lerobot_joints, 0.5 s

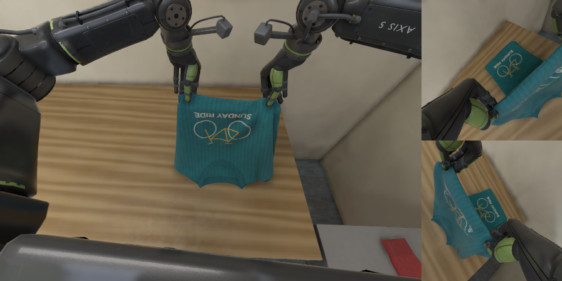R joints 112 35 -102 96 -79 79 -146, 469 -126 301, -38 -19 -90, 82 39 -43, 0, tips 27 50 120, 18 63 126, 5 51 124, -12 50 122, -27 52 109. L joints 96 31 -82 93 85 -94 56, 483 104 290, -42 5 -90, -90 9 43, 2, tips 13 -32 123, 21 -48 125, 3 -49 126, -13 -48 122, -28 -49 110. Torso joints 468. Base. Head 6 54. Camera 97 7 627, 58 6 -82, 10 -100 0
{"right_j1.pos": 112.0, "right_j2.pos": 34.9, "right_j3.pos": -102.5, "right_j4.pos": 96.0, "right_j5.pos": -79.1, "right_j6.pos": 78.9, "right_j7.pos": -145.7, "right_grip.pos": 0, "right_thumb_x.pos": 26.5, "right_thumb_y.pos": 49.7, "right_thumb_z.pos": 119.8, "right_index_x.pos": 18.0, "right_index_y.pos": 62.9, "right_index_z.pos": 126.5, "right_middle_x.pos": 5.1, "right_middle_y.pos": 50.7, "right_middle_z.pos": 123.7, "right_ring_x.pos": -12.3, "right_ring_y.pos": 50.0, "right_ring_z.pos": 121.9, "right_little_x.pos": -27.5, "right_little_y.pos": 52.3, "right_little_z.pos": 109.1, "left_j1.pos": 95.8, "left_j2.pos": 31.0, "left_j3.pos": -82.1, "left_j4.pos": 93.1, "left_j5.pos": 85.5, "left_j6.pos": -94.3, "left_j7.pos": 55.5, "left_grip.pos": 2, "left_thumb_x.pos": 12.9, "left_thumb_y.pos": -31.5, "left_thumb_z.pos": 123.3, "left_index_x.pos": 21.3, "left_index_y.pos": -47.8, "left_index_z.pos": 124.8, "left_middle_x.pos": 3.2, "left_middle_y.pos": -48.9, "left_middle_z.pos": 126.1, "left_ring_x.pos": -12.9, "left_ring_y.pos": -47.7, "left_ring_z.pos": 121.6, "left_little_x.pos": -28.0, "left_little_y.pos": -48.6, "left_little_z.pos": 109.6, "t1.pos": 468.5, "forward.pos": 0.0, "left.pos": 0.0, "turn_left.pos": 0.0, "pan.pos": 5.6, "tilt.pos": 54.4}

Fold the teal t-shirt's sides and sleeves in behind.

{"right_j1.pos": 110.9, "right_j2.pos": 34.7, "right_j3.pos": -102.8, "right_j4.pos": 95.0, "right_j5.pos": -80.0, "right_j6.pos": 78.0, "right_j7.pos": -146.5, "right_grip.pos": 0, "right_thumb_x.pos": 21.3, "right_thumb_y.pos": 77.7, "right_thumb_z.pos": 101.3, "right_index_x.pos": 19.7, "right_index_y.pos": 34.0, "right_index_z.pos": 113.9, "right_middle_x.pos": 4.5, "right_middle_y.pos": 42.8, "right_middle_z.pos": 119.3, "right_ring_x.pos": -12.3, "right_ring_y.pos": 50.0, "right_ring_z.pos": 121.9, "right_little_x.pos": -27.4, "right_little_y.pos": 52.3, "right_little_z.pos": 109.1, "left_j1.pos": 95.0, "left_j2.pos": 30.4, "left_j3.pos": -82.5, "left_j4.pos": 91.8, "left_j5.pos": 84.4, "left_j6.pos": -93.4, "left_j7.pos": 54.8, "left_grip.pos": 0, "left_thumb_x.pos": 20.6, "left_thumb_y.pos": -72.7, "left_thumb_z.pos": 102.3, "left_index_x.pos": 17.6, "left_index_y.pos": -24.5, "left_index_z.pos": 111.7, "left_middle_x.pos": 5.1, "left_middle_y.pos": -34.4, "left_middle_z.pos": 118.2, "left_ring_x.pos": -12.7, "left_ring_y.pos": -46.7, "left_ring_z.pos": 121.1, "left_little_x.pos": -27.9, "left_little_y.pos": -48.6, "left_little_z.pos": 109.6, "t1.pos": 468.5, "forward.pos": 0.2, "left.pos": 0.0, "turn_left.pos": 0.0, "pan.pos": 5.6, "tilt.pos": 54.4}
